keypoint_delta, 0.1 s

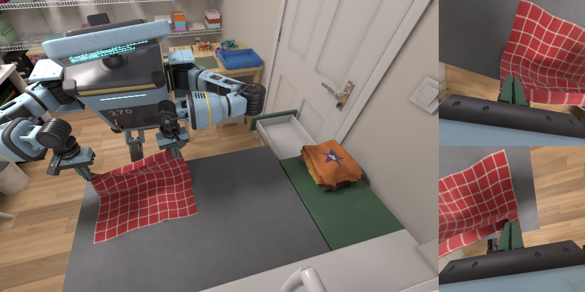R -489 625 437, 2 100 -4, -97 1 -23, 2. L -174 628 541, 1 100 -2, -93 0 -36, 3. Base. Camera 1553, 0 73 69, 100 0 0

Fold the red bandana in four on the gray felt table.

R502506481496500488504500491 L502506481510500493501500491 B500500500
